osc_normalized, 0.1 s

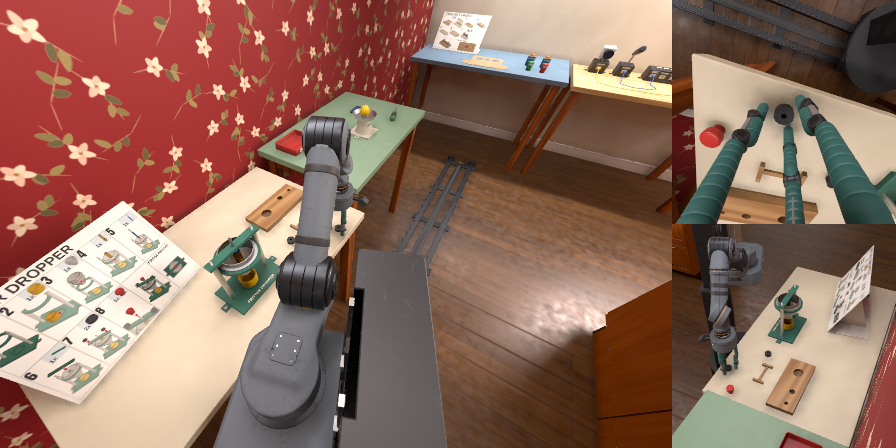R 30 -552 18, 0 -1 -100, -58 81 -1, 49. Base. Camera -49 91 755, 9 -66 -74, -99 -14 0

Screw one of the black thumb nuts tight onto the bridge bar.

[0.000, 0.000, 0.000, 0.000, 0.000, 0.000, 0.65, 0.000, 0.000, 0.000]
